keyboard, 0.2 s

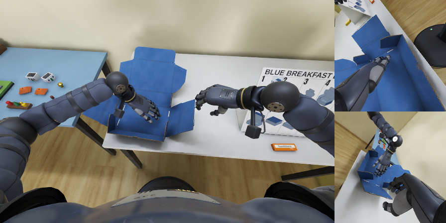R 143 436 277, -11 97 21, -88 -19 44, 36, tips 15 22 124, 21 73 126, 4 73 125, -13 73 122, -27 75 109. L -142 570 327, -37 93 2, -93 -37 -7, 29, tips 56 -104 74, 27 -143 97, 5 -153 102, -17 -145 97, -40 -123 85. Base. Head -1 58. Camera 636, 0 85 53, 100 0 0

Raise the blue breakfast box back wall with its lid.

R> a1 r2 s1 e1 z4 L> a3 f22 j1 x1
